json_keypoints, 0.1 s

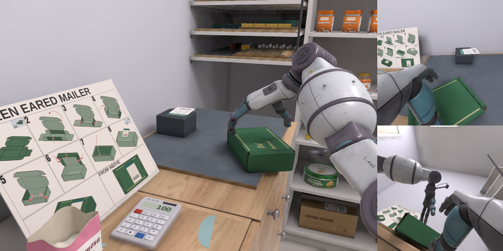R 505 -161 73, 87 46 -20, 17 10 98, 84, tips 21 6 153, 30 109 155, 6 110 154. L 658 -65 117, 10 -36 -93, -90 -44 8, 119, tips 22 26 144, 30 -142 146, 5 -142 147. Base. Camera 466 859 422, 40 -86 -31, -90 -43 1
{"right": {"points": [400.8, -216.4, 96.1, 495.9, -166.1, 21.8, 513.4, -155.9, 123.3], "thumb": [21.5, 5.7, 153.4], "index": [29.8, 109.5, 154.7], "middle": [5.9, 109.8, 154.5]}, "left": {"points": [646.2, -21.3, 227.8, 595.8, -95.6, 122.1, 720.2, -34.6, 111.3], "thumb": [21.8, 26.1, 144.2], "index": [30.2, -141.9, 145.9], "middle": [5.4, -142.0, 146.8]}, "base": [0.0, 0.0, 0.000]}

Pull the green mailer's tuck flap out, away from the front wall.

{"right": {"points": [401.4, -210.6, 94.1, 496.5, -160.3, 19.7, 514.0, -150.1, 121.3], "thumb": [21.4, 5.7, 153.4], "index": [29.8, 109.9, 154.7], "middle": [5.5, 109.8, 154.5]}, "left": {"points": [646.2, -23.5, 227.8, 595.7, -97.8, 122.1, 720.2, -36.9, 111.3], "thumb": [21.8, 24.1, 145.2], "index": [30.2, -139.9, 146.9], "middle": [5.4, -141.0, 147.8]}}
